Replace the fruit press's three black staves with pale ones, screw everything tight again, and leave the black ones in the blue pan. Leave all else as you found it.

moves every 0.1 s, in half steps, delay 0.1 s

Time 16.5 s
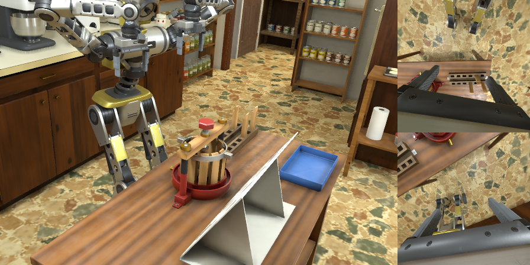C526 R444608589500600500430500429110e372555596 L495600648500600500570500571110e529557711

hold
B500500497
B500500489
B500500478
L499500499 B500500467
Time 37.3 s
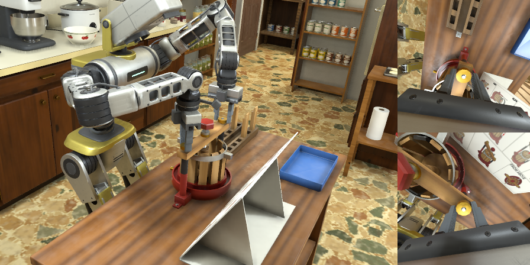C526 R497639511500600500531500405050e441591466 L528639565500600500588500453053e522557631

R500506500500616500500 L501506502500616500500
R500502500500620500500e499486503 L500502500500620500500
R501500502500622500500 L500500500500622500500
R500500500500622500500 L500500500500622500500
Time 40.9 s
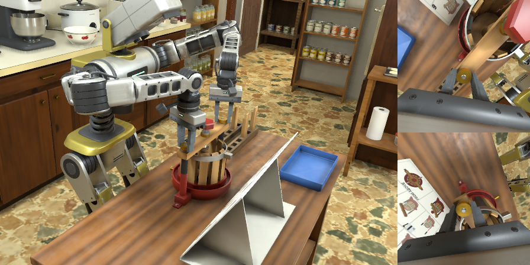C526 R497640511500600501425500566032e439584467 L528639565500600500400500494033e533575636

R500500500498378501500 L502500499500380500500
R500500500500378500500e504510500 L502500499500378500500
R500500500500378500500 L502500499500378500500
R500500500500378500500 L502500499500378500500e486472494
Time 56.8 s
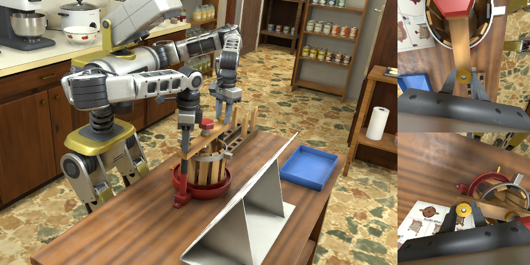C526 R497639511501600500482500598033e439583467 L529638565500600500418500558033e534578637

R500500500500378500500 L502500499500378500500e492478497
R500500500500380500500 L502500499500378500500
R500500500500380500500 L502500499500380500500
R500500500498378501500e504508500 L502500499500380500500e489476497
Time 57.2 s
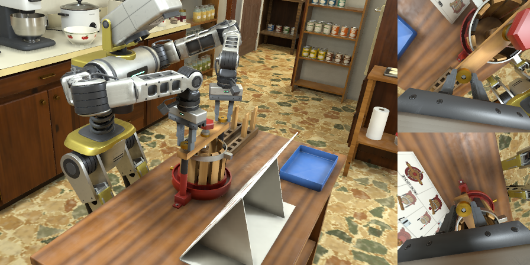C526 R497639511501600500418500557033e440586467 L528638565500600500401500483033e533574636

R500500500500378500500 L502500499500378500500
R500500500500378500500 L502500499500378500500
R500500500500378500500 L502500499500378500500
R500500500500378500500e503506501 L502502499500378500500e485472492
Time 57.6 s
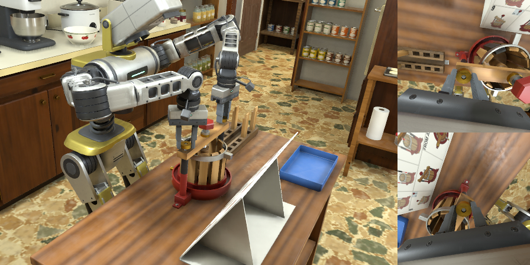C526 R497639511500600500404500471033e440588466 L528638565500600500451500413033e530570636

R500500500500378500500 L502500499500378500500
R500500500500378500500 L502500499500378500500
R500498500500378500500 L502498499502378499500
R500496500498380501500e505504502 L503498501502378499500
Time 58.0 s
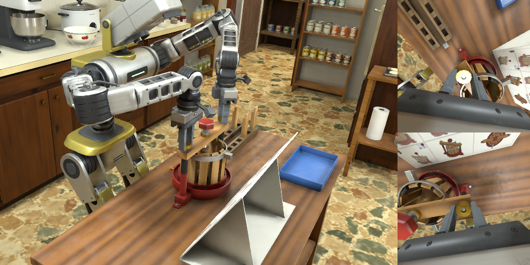C526 R497639511500600500463500407033e441591466 L528638565500600500538500407033e527564635

R500496500498388501500 L503496501500386500500
R500496500500428500500 L503496501500428500500
R500498500500472500500
L500498500500496500500
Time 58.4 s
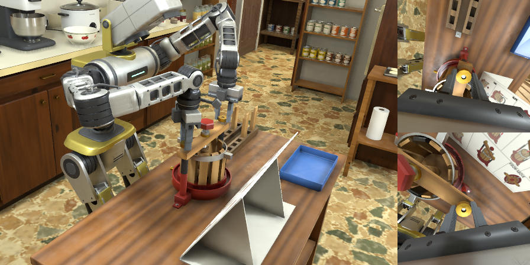C526 R497638511500600500536500407033e441592466 L529638565500600500591500458033e524559633

hold
hold
R500486500 L500484500
R496472502 L497468504500506500500
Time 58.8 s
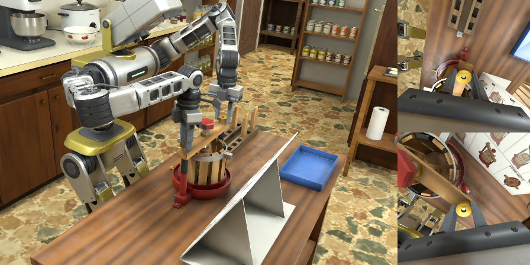C526 R497638511500600500538500407033e442592466 L529638565500600500592500460033e524559633

R474472507500504500500 L484452517500526500500e484482526
R447484511500508500500 L468446534500550500500
R423514517500518500500 L454452546500578500500
R408548523500526500500e443516477 L449468553502598499500
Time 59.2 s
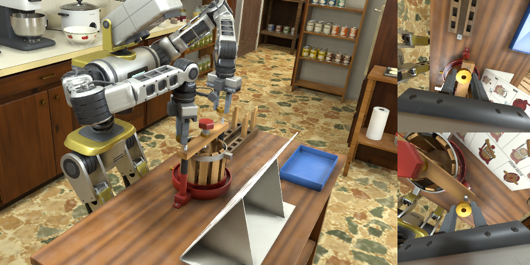C526 R492633512500600500535500406033e438590465 L525629568500600500582500443033e521556639

R412582521501530502500e443528477 L450496555502608499500
R422604520501532502500e458540484 L451524553500610500500
R443618516501534502500e470552486 L458550544501610502500
R459622512500532500500e483558493 L467564533501608502500e512526514
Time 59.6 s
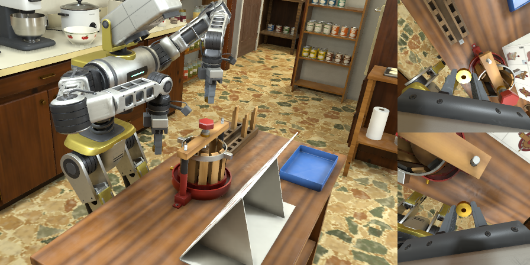C526 R474649516500600500515500401033e428596461 L514627580500600500520500402033e522561651

R474626507500530500500e492560497 L477574521501608502500e526546507
R484622504502526499500 L483578515500610500500e534558500
R494602501500518500500 L490582512500610500500e532556492
R498576501 L493580508500608500500e526546489
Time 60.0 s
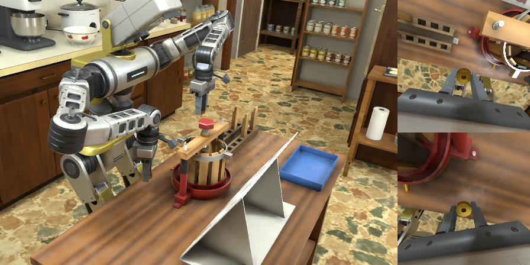C526 R467676518499600500492500400033e426609460 L509643585500600500443500418033e527570653

R500552500 L494582505500608500500e524546485
R500532500 L496582505498610501500e521546485
R500514500 L496582505500610500500e520544478
L497582504500608500500e519544479
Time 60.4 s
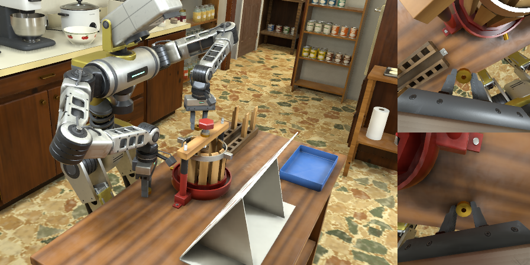C526 R467689518499600500489500401033e427615461 L508660587500600500401500485033e533581650

L499580503500600500500e516542478
L499578503500586500500e514538475
L500570500500558500500e513542482
L500560500498532501500e508552494
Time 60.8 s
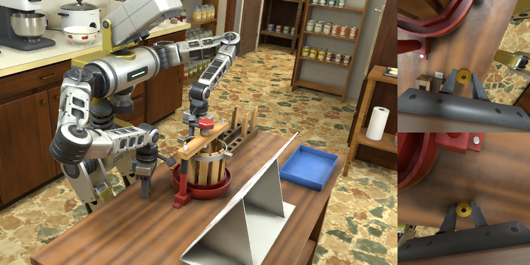C526 R467689518500600500489500401033e427615461 L507678587500600501416500555033e536590644

L500542500e504544498
L500526500e502526499
L500512500
L500504500500500500500
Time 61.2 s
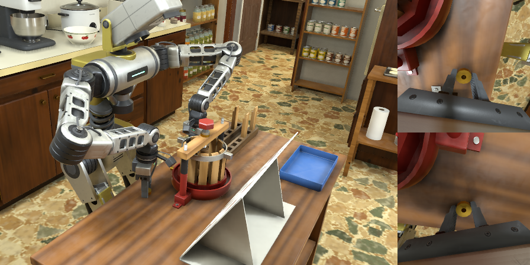C526 R467689518500600500489500401033e427615461 L507688587500600500425500566033e538598643

hold
hold
R500502500500500500513 L500500500500500500513
R500498500 L500498500
R500486500 L500484500
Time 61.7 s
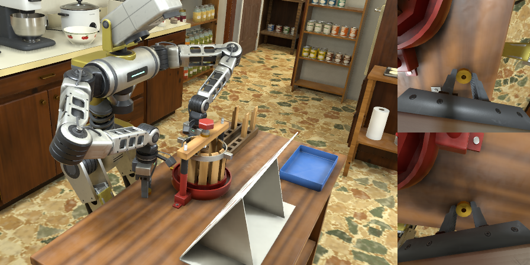C526 R467689518500600500489500401046e427615461 L507688587500600500425500566046e538599643

R500468500500500500504 L500468500500502500500
R502440499500502500500 L500450500500510500500
R502414499500504500507 L500436500502524499500
R504392503500510500500 L500424500500558500500
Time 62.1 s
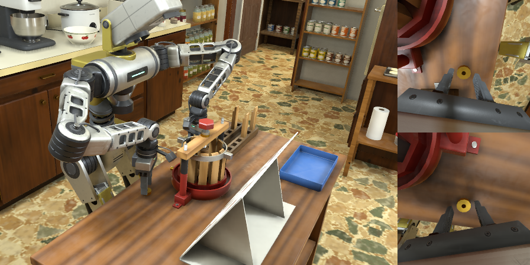C526 R467682518500600500488500401050e426612461 L507682587500600500427500569046e537595645

R506382503500514500507 L499420503500590500496
R512378505500516500500 L501418506500606500500e481450528
R520378508501518502506 L500420509502610499500e480454526
R531382513501518502500 L500420509500608500500e479466533
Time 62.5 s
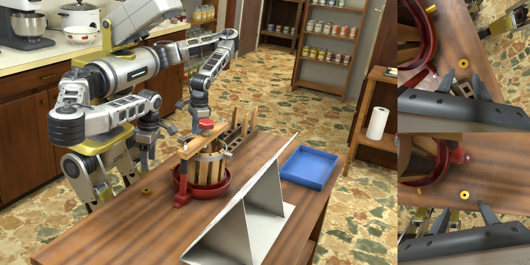C526 R469654519500600500478500402070e427598461 L507663588500600500486500599042e533582652

R544388520500518500506e548434523 L500426509501600502500e481476532
R565404530500518500500e566438531 L502442508501572502500
R582420536500518500500 L501460506502540499500
R595438541501516502500 L501480502502516499500
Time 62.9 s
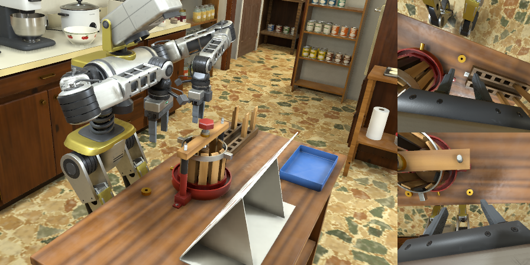C526 R478634523500600500467500406076e436587465 L507649590500600500543500590042e530579657

R604450545500516500500 L500494500500504500500
R607464546500516500500
R606478544499516498500
R585500535499512498500
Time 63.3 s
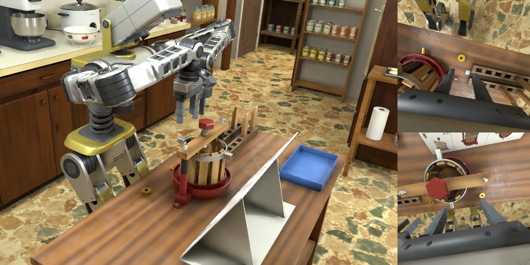C526 R502622533499600500454500411076e459579481 L507647590500600500550500587042e529578657

R561522522
R532542510501502497500e519512515
R511548503
R500540500 L500500500
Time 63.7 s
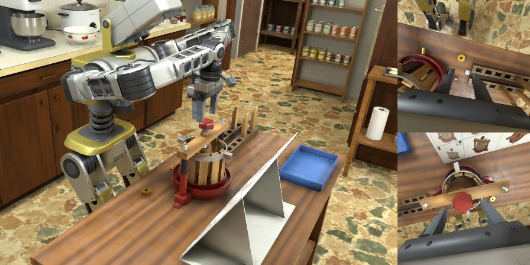C526 R513627538500600500450500413076e464582485 L507647590500600500550500587042e529578658

R500528500500500500500
R502516499
hold
hold
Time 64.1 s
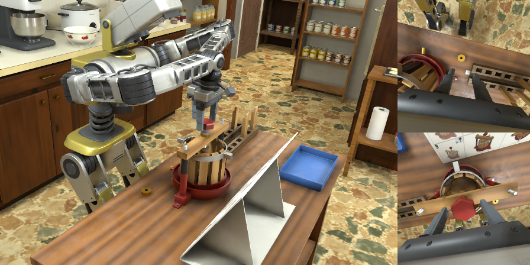C526 R513632538500600500450500413076e465584485 L507647590500600500550500587042e529578658

hold
R500502500500500500484
R500506500500500500460
R500506500500500500460
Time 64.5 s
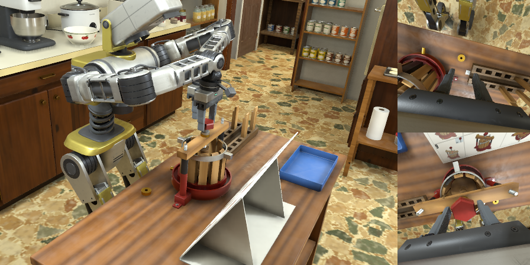C526 R513633538500600500450500413048e465584485 L507647590500600500550500587042e529578658

R500504500500500500490
R500504500500500500490
R500502500500500500490
R500492500
R500474500
R500440500
R500416500
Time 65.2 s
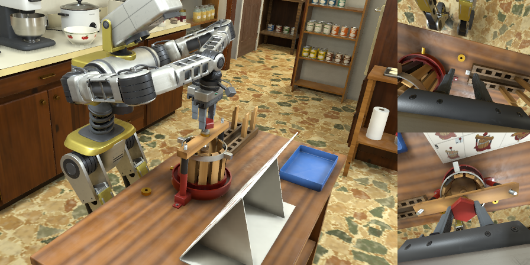C526 R513631538500600500450500413048e464583485 L507647590500600500550500587042e529578658

R497408495
R491418482e480460501
R473440453e452458477
R456460424e433472453 L499500498
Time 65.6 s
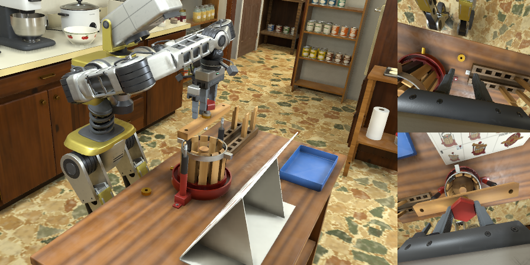C526 R512614536500600500450500413048e462575487 L507647590500600500550500587042e529578658

R443480403e423498438 L494496485
R439494394e411506436 L488490468
R438506393e403508442 L479482441
R438508393e404518448 L470476416
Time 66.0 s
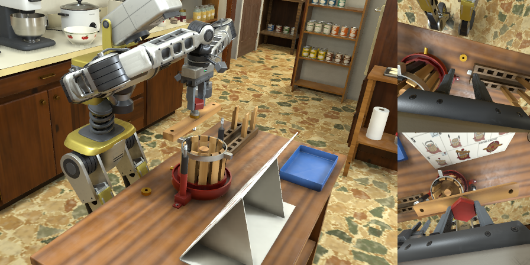C526 R500609514500600500450500413048e440573472 L506645585500600500550500587042e530574649

R438512393e409530455 L463474398
R438514393e410536461 L461478390
R437516395e412540469 L464488390
R439516394e417538478 L466502398
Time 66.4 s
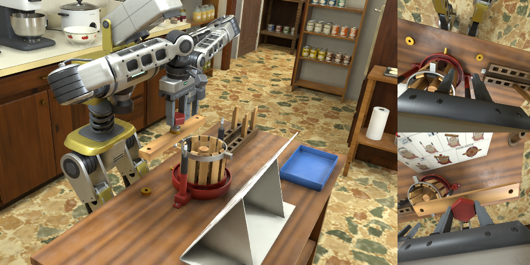C526 R486612491500600500450500413048e421581463 L498640563500600500550500587042e529569623

R439520394e420538485 L475520425
R440522396 L488534455
R443524403 L495548482
R449524414 L500552496
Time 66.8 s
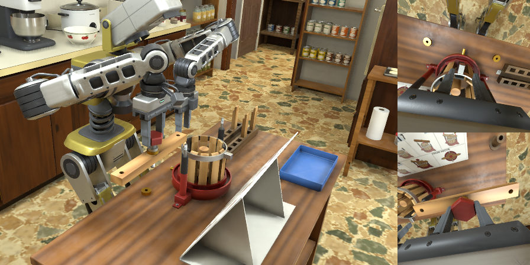C526 R473617468500600500451500413048e405589461 L493645549500600500550500587042e527572609

R463524438 L500542500
R480520465 L500526500
R493508486 L501512502
hold
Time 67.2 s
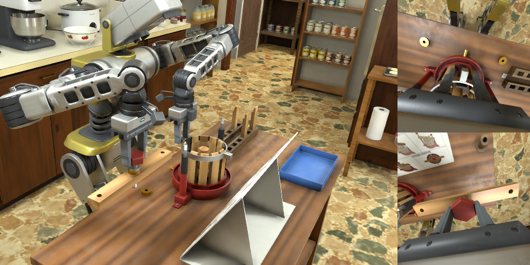C526 R466622457500600500450500413048e399593461 L493653549500600500550500587042e528575608

hold
hold
R503498501 L500500500
hold
L500504500
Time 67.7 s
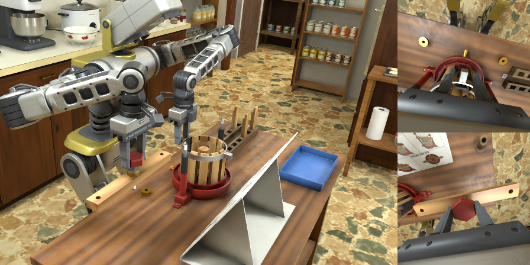C526 R466623456500600500450500413048e399593461 L493653549500600500550500587042e528575608

L500508500500500500486
hold
L500502500
hold
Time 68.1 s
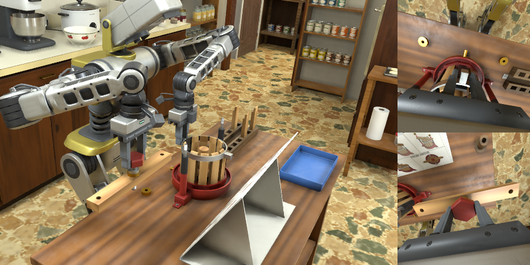C526 R466623456500600500450500413048e399593461 L493655549500600500550500587028e528575607

L500502500500500500472
hold
hold
hold
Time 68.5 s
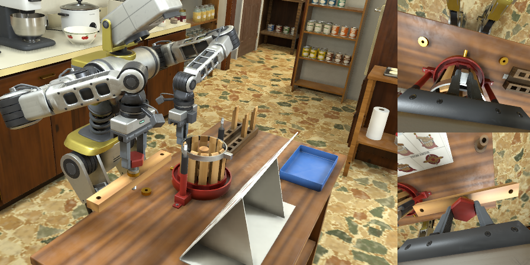C526 R466623456500600500450500413048e399593461 L493655549500600500550500587016e528575607

L500498500
L500486500
L501468502
L504438500499498498500
L511412499499494498500e488458524
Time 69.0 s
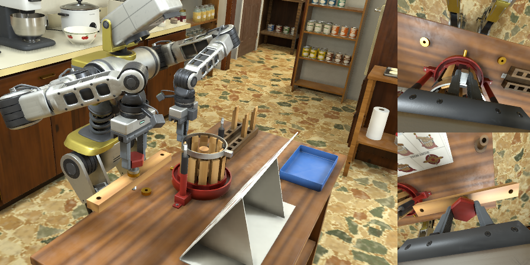C526 R466623456500600500450500413048e399593461 L494648549499600501549500587016e528573609

R498496501 L538410499499480498500e491460534
L570424500498466496500e497472542
L601448500499450498500e503486541
L620470501499440498500e507498535
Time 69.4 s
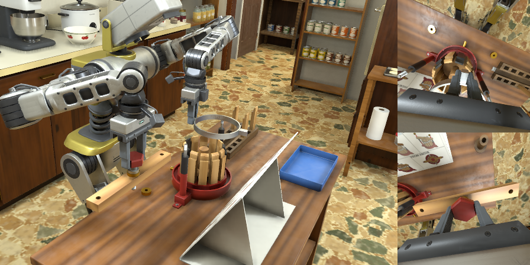C526 R466623456500600500450500413048e399593461 L504633549499600500532500595016e527568615

L628496504498436496500e510510528
L626518509500436496500e513518520
L622542514501436497500e515526512
L612562516500436496500e517532507
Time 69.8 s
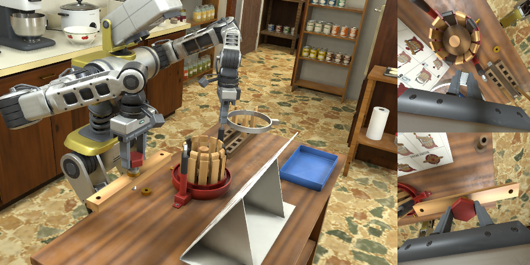C526 R466623456500600500450500413048e399593461 L531634550499600500485500599016e530570621

L594584517500436496500e518540500
L577602514500436496500e517546494
L555616510501436497500e516552483
L537622506501438497500e513554477
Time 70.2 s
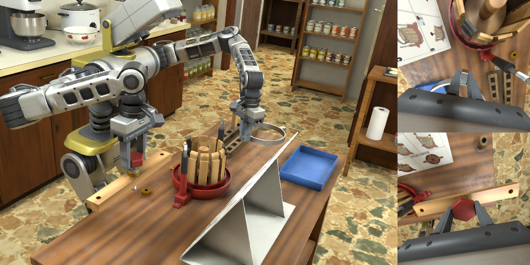C526 R466623456500600500450500413048e399593461 L550653553499600500441500581016e534579622

L520624503501444497500e510556472
L511618503503454496500e507556469
L505596502503472496500e503548476
L500572500501488497500e502538481
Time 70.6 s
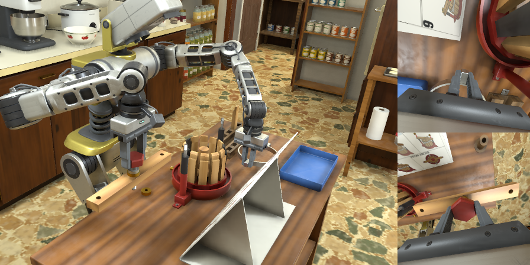C526 R466623456500600500450500413048e399593461 L554679554499600500415499552016e536591617

L498546501
L498528501
L500510500
L498502501
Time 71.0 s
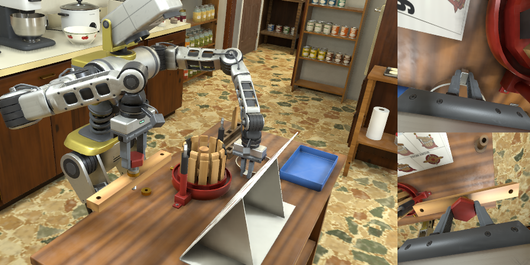C526 R466623456500600500450500413048e399593461 L554689554500600500413500550016e536598615

L500498500502500499500
hold
hold
L499498503500500500524
L499496503
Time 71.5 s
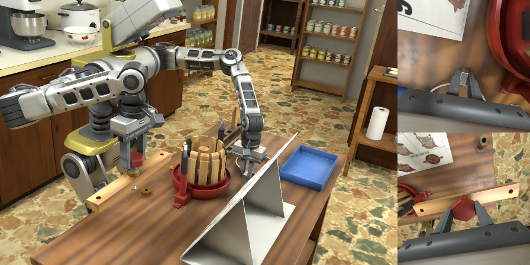C526 R466623456500600500450500413048e399593461 L554689554500600500413500550016e536598614

L501484502
L500468500
L498438501
L497410499500500500497
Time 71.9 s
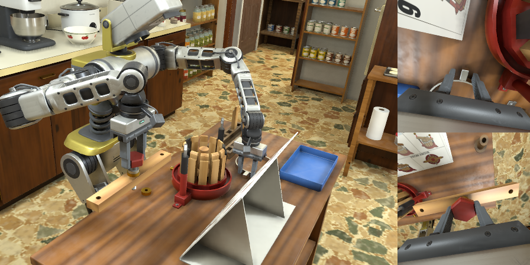C526 R466623456500600500450500413048e399593461 L554684554500600500413500550040e536594616

L492388497
L480380497500500500496e486430516
L459384490
L435396484503500501497
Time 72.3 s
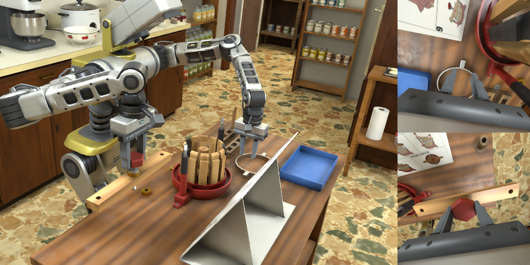C526 R466623456500600500450500413048e399593461 L552663553500600499413501550034e535583619

L413416480
L395436475500500500500
L383456477
L376470483e472458476
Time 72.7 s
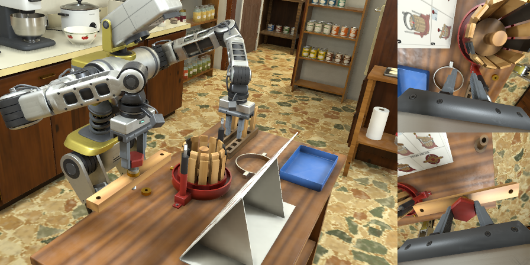C526 R466623456500600500450500413048e399593461 L535644549501600500413500550031e530571619

L375488488e471462470
L379502493e474470466
L402516497e478484466
L429526498e484496470
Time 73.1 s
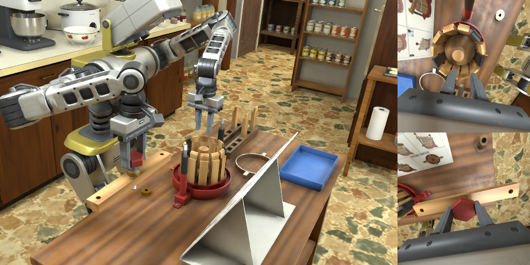C526 R466623456500600500450500413048e399593461 L508641546501600500413501550031e524563613

L463540499e496508475
L488546499e503516480
L498542501e506516486
L500528500e504512491
